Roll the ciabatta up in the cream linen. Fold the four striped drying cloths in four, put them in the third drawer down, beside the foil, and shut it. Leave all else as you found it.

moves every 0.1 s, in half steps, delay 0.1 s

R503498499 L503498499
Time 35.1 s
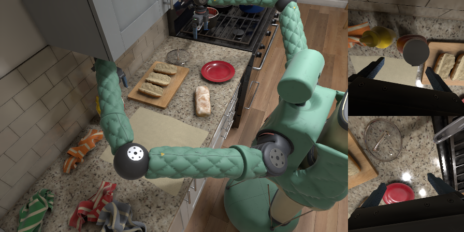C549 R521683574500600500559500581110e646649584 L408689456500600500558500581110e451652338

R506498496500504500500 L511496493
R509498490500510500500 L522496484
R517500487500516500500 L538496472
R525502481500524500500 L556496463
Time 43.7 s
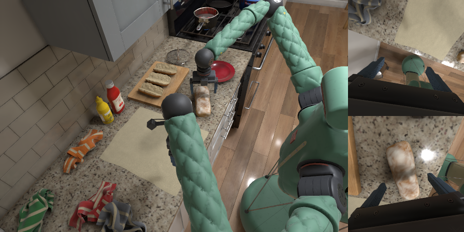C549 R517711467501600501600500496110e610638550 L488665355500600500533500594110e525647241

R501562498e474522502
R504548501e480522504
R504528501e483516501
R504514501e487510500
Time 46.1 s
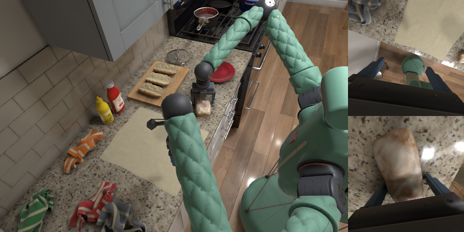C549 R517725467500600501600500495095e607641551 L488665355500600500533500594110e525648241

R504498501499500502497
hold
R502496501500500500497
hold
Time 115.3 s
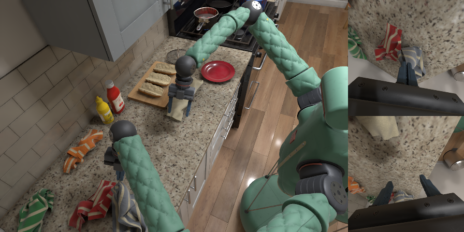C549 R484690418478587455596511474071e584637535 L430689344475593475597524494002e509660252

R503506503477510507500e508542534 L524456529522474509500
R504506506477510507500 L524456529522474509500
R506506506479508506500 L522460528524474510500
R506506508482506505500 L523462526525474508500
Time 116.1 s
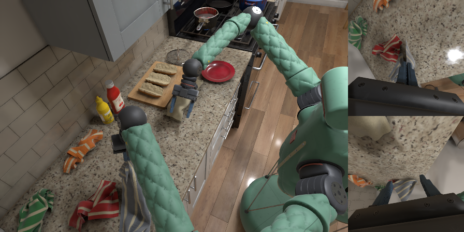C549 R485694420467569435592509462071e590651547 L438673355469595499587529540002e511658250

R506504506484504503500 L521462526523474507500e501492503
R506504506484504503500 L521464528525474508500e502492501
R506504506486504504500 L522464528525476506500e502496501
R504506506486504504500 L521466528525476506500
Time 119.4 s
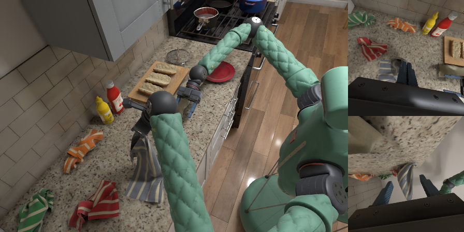C549 R487698424458542420588499453071e598670559 L450654372449582526547500588002e516655246

R504470501e492482499 L504468501e494470506
R504462501e490476499 L506462502e493466508
R502452501e490468497 L504452501e493460510
R502446501e492466498 L504444501500498500500e492458512
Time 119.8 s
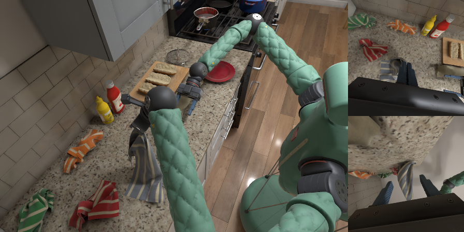C549 R487691424458542420588499453071e598662559 L450647372449582526547500588002e516647246

R502450501e492470498 L502448501e493460510
R504458501e490474499 L503458503e493464508
R502458501e490472499 L501458503e491464508
R503460499e490472499 L504458501e492464506
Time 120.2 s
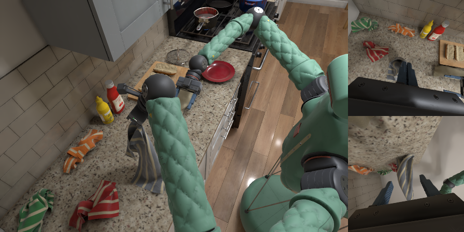C549 R487681424458542420588499453071e598654559 L450637372449582526546500589002e516638247

R504458499e490470499 L504456501e494462506
R504456501e492470499 L504456501e493462508
R504458501e492472499 L504456501e493464508
R504464501e490476499 L504462501e492466506
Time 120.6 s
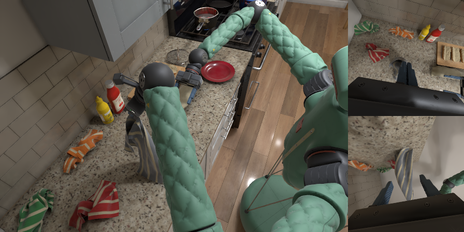C549 R487672424458542420588499453071e598645559 L450628372449582526546500589002e516629247

R502458501e490472499 L502458501e491462508
R502456501e490470499 L502456501e493460508
R504456501e490472499 L504456501e493462508
R504458501e490474499 L506458502e491464508
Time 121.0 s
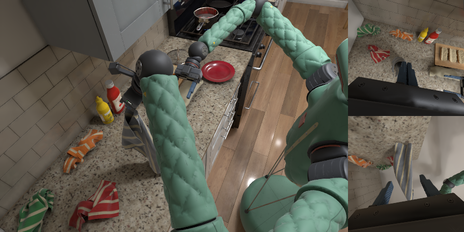C549 R487664424458542420588499453071e598636559 L450620372449582526546500589002e516620247

R504458501e490472499 L504458501e491462508
R504456501e490468499 L503454503e493460508
R502456501e490470499 L504456501e493460508
R502456501e490472499 L504456501e493462508
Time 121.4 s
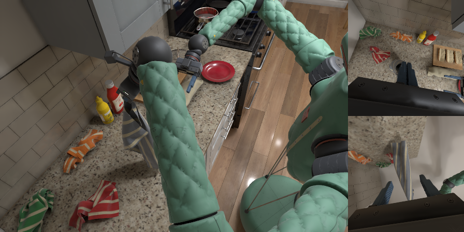C549 R487655424458542420588499453071e598627559 L450611372449582526546500589002e516611247

R504462501e490476499 L504460501e491466508
R504458501e490474499 L504458501e491464510
R504458501e490472499 L504456501e491462508
R504462501e490472499 L504460501e491462508
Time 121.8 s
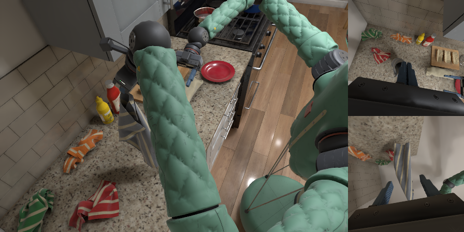C549 R487645424458542420588499453071e598618559 L450601372449582526546500589002e516603247

R504468501e488474498 L504468501e492464506
R504478501e488486498 L504478501e492476506
hold
R502496501
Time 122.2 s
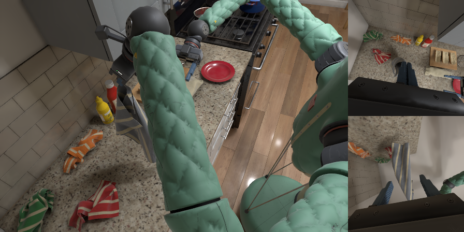C549 R487641424458542420588499453071e598613559 L450597372449582526546500589002e516597246

hold
hold
hold
hold
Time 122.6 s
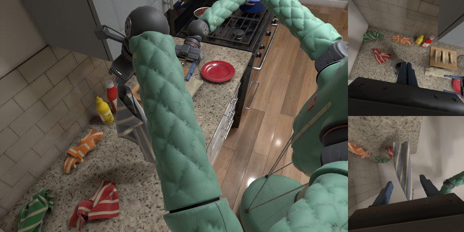C549 R487641424458542420588499453071e598613559 L450597372449582526546500589002e516598246

hold
hold
hold
hold
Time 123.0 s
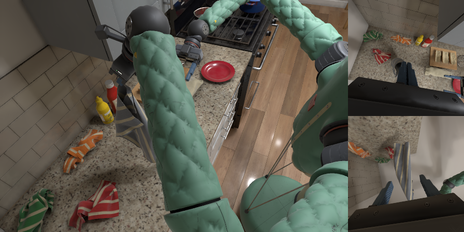C549 R487641424458542420588499453071e598613559 L450597372449582526546500589002e516598246

hold
hold
hold
hold
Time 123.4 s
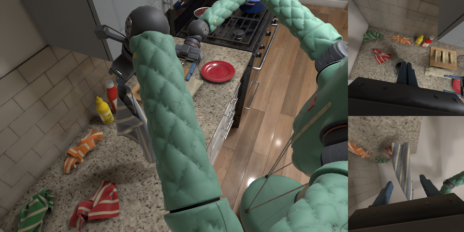C549 R487641424458542420588499453071e598613559 L450597372449582526546500589002e516598246

hold
hold
hold
hold
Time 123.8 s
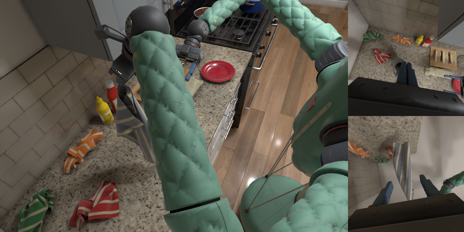C549 R487641424458542420588499453071e598613559 L450597372449582526546500589002e516598246

hold
hold
hold
hold
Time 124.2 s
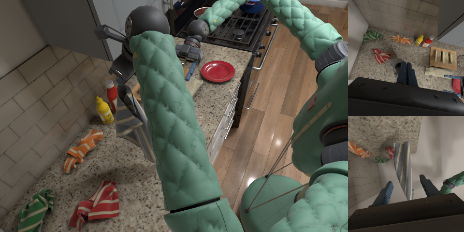C549 R487641424458542420588499453071e598613559 L450597372449582526546500589002e516598246

hold
hold
hold
hold
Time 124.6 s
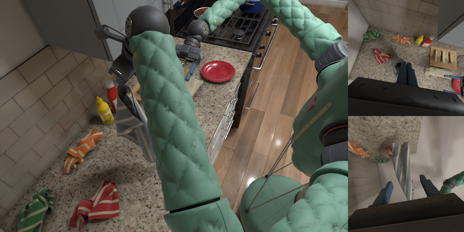C549 R487641424458542420588499453071e598613559 L450597372449582526546500589002e516598246

hold
hold
hold
hold
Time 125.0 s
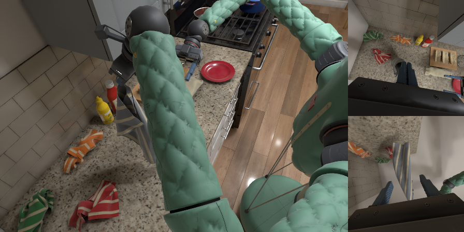C549 R487641424458542420588499453071e598613559 L450597372449582526546500589002e516598246

hold
hold
hold
hold
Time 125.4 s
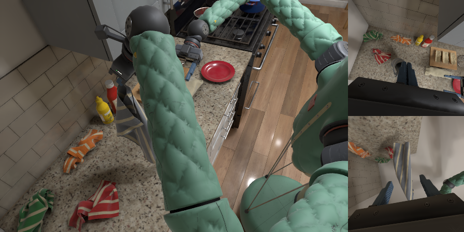C549 R487641424458542420588499453071e598613559 L450597372449582526546500589002e516598246

hold
hold
hold
R504498495499502502478 L504496501501496498500
R502498488499504502500 L502498501501490498500
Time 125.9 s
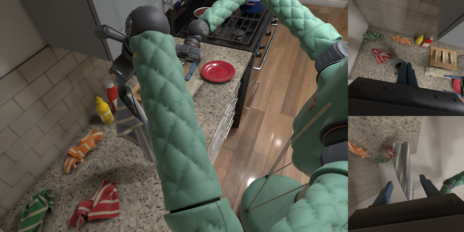C549 R487641424458542420588499453071e598612559 L450597372449582526546500589002e516597246

R500496481497506501500 L502502501499482496500
R500496475497508503500 L500504500501476492500
R498498472497508503500 L500504500501474490500
R499496470497510503500 L501504498501472490500
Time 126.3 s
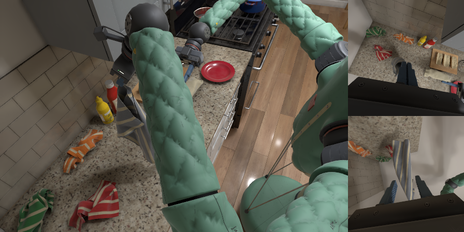C549 R486641419453540421586500449049e596604555 L449598371450585519532498595002e514595249

R498498468497510503500 L501504498501472492500e489482528
R500496466496510505500 L503502499499472491500
R500498466497510503500 L504502499499472491500
R500496468497510503500 L503504499501472490500
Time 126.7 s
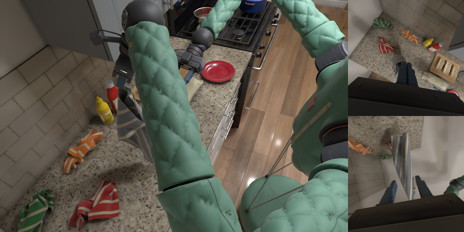C549 R485641412447536424582501443049e594582544 L449600371453588509512497599002e513591254

R500498468497510503500 L501504498501472490500
R499498470497510503500 L500504500501472490500
R498498472497510503500 L502504501501472492500
R498498472497510503500 L502504501499470491500e488486530
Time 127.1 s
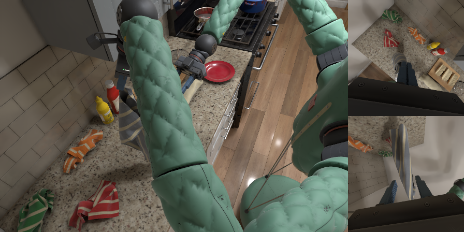C549 R484641405440533427578501437049e593559523 L448602370460591500490495599002e511589258

R498498472497510503500 L504504501499472491500
R499496470497510503500 L503502503501472490500
R499496470497510503500 L502504501501472490500
R499498470497510503500e468484448 L502504501501472490500
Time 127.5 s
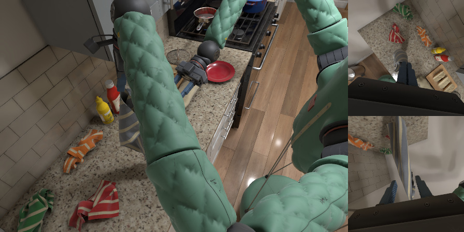C549 R483641398434529431572501431049e591547506 L448603370468594492466497594002e510587262

R499500470496508505500e465500466 L504504501501472492500
R499498477497508503500e467508477 L503504503501476492500e496482524
R501498484497508501500e473512487 L503502503500482494500e504476520
R504496489497504501500 L506496502499488496500e503480516
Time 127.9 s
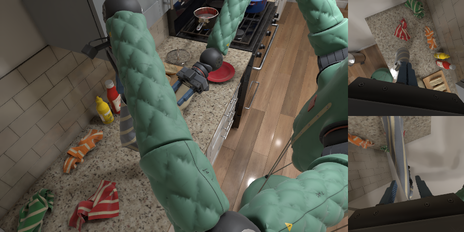C549 R482642392429527435568501426049e587545500 L447605370477596487450500586002e511583266

R504496493497502501500 L506496500501492498500
hold
hold
hold
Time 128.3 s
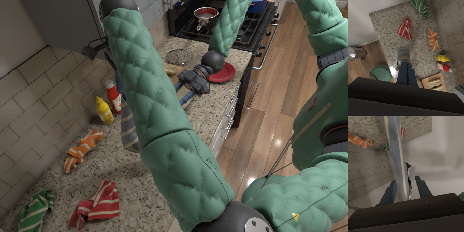C549 R482641391428526436567500426049e586545498 L448605370478597486447500585002e511581266

L503496503
hold
hold
hold
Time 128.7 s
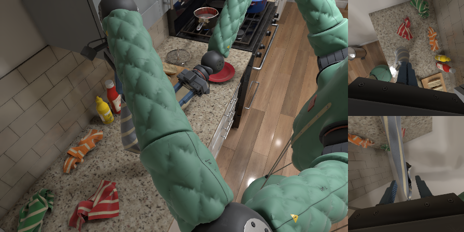C549 R482642391428526435567500426049e587545498 L448605370478597486447500585002e511581266

hold
hold
hold
hold
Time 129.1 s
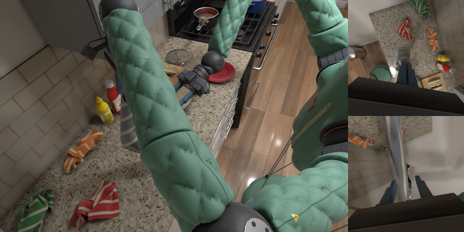C549 R482642391428526435567500426049e586545498 L448605370478597486447500585002e511581266

hold
hold
hold
hold
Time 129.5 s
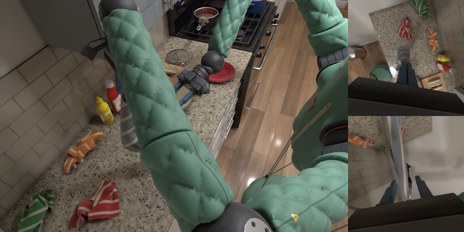C549 R482642391428526435567500426049e586545498 L448605370478597486447500585002e511581266

hold
hold
hold
hold
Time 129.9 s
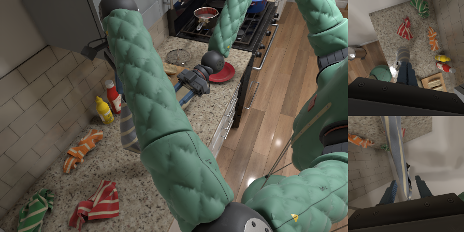C549 R482642391428526435567500426049e586545498 L448605370478597486447500585002e511581266

hold
hold
hold
hold
hold
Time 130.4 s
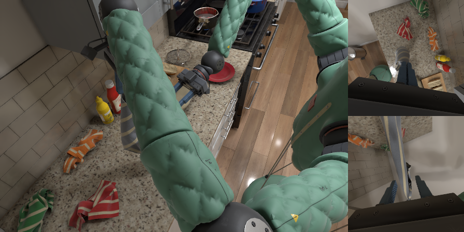C549 R482642391428526435567500426049e586545498 L448605370478597486447500585002e511581266

hold
hold
hold
hold
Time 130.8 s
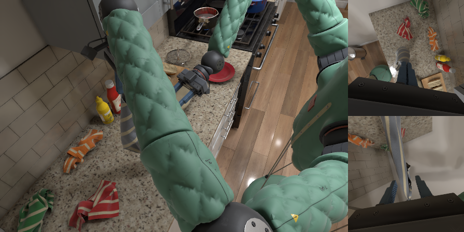C549 R482642391428526435567500426049e586545498 L448605370478597486447500585002e511581266

hold
hold
hold
R500498494500504500487
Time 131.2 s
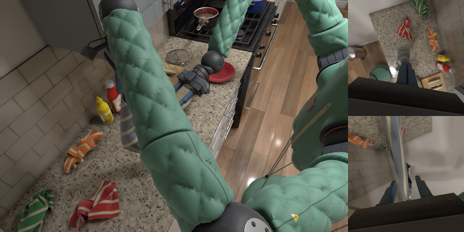C549 R482642391428526435567500426049e586545498 L448605370478597486447500585002e511581266

R494498486500510500500
R488498471500516500500e475482429
R484496463500522500500e470482417
R481498460500526500500e469484408
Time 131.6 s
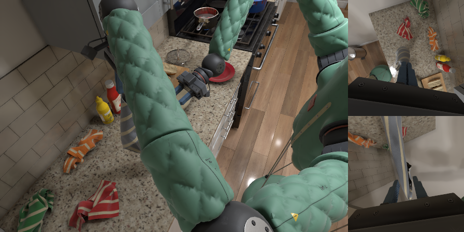C549 R479642385421526444558500419036e584539483 L448605370478597486447500585002e511581266

R481498462499528502500e470488404
R482500463499528502500e471494407
R482500463500528500500e470500411
R482498463500528500500e469504419
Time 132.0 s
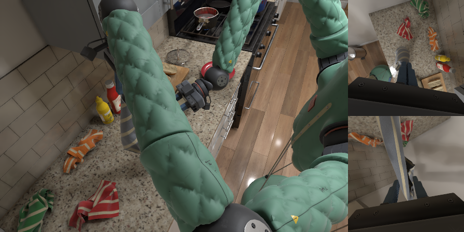C549 R474642377412526459542500409036e581536463 L448605370478597486447500585002e511581266

R486498466500526500500e468510431
R490498474500520500500e470514450
R495498484500512500500e474514471
R500498494500506500500e480514485
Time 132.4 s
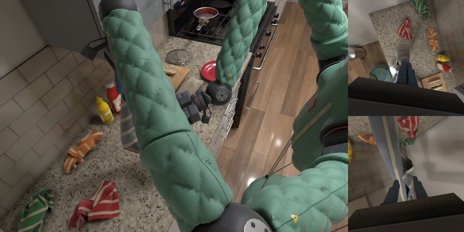C549 R471643370407526475526500404036e577536452 L448605370478597486447500585002e511581266

hold
hold
hold
hold
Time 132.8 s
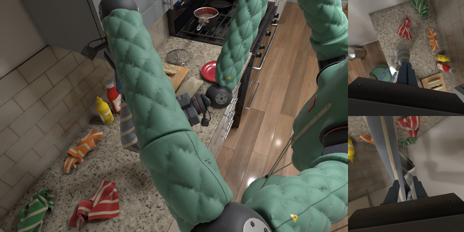C549 R470643370406526476525500403036e577536452 L448605370478597486447500585002e511581266

hold
hold
R502496501
hold
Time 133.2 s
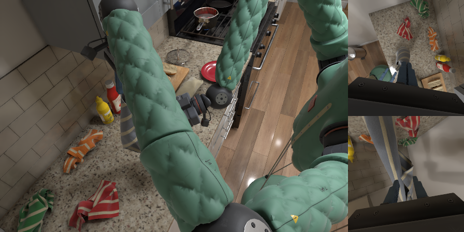C549 R470643370406526476525500403036e577536451 L448605370478597486447500585002e511581266

R504496501
hold
hold
hold
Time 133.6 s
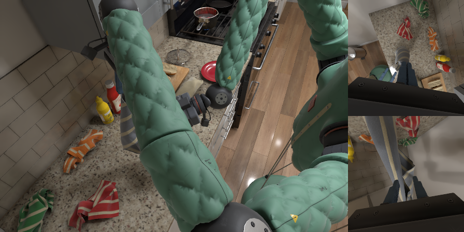C549 R470643370406526476525500403036e577536451 L448605370478597486447500585002e511581266

hold
hold
hold
hold
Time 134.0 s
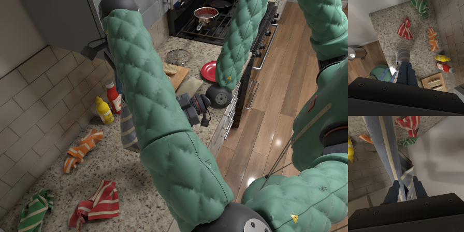C549 R470643370406526476525500403036e577536451 L448605370478597486447500585002e511581266

hold
hold
hold
hold
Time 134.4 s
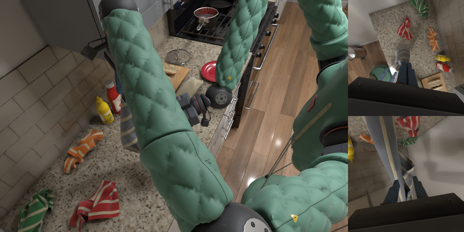C549 R470643370406526476525500403036e577536451 L448605370478597486447500585002e511581266

hold
hold
hold
R498498499
R492500498
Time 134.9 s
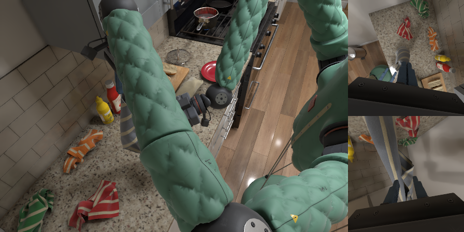C549 R470643370406526476525500403036e577537451 L448605370478597486447500585002e511581266

R485502495
R478504495
R475506494500502500500
R473504493
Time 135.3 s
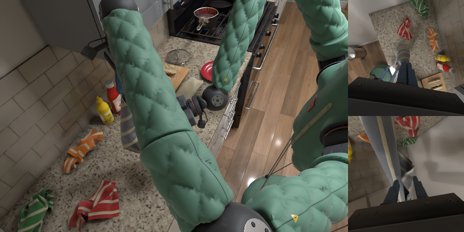C549 R466644368406526476525500403036e573539449 L448605370478597486447500585002e511581266

R475504492
R477504493
R485502495
R490500497
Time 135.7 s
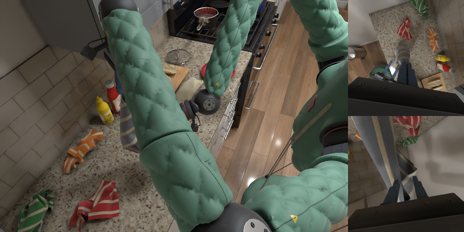C549 R459646366406526477524500403036e570541448 L448605370478597486447500585002e511581266

hold
hold
hold
hold
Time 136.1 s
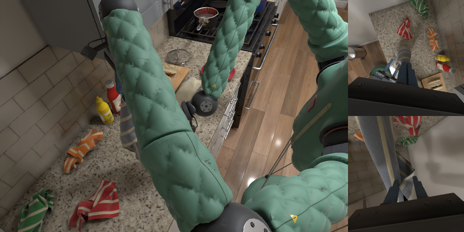C549 R458646366406526477524500403036e569542447 L448605370478597486447500585002e511581266

hold
R503496503
hold
hold
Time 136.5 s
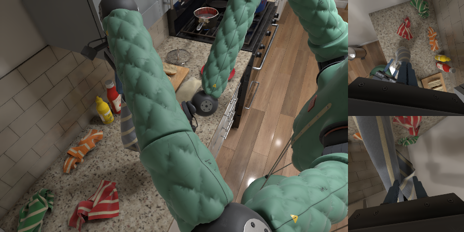C549 R458646366406526477524500403036e569542447 L448605370478597486447500585002e511581266

hold
hold
hold
hold
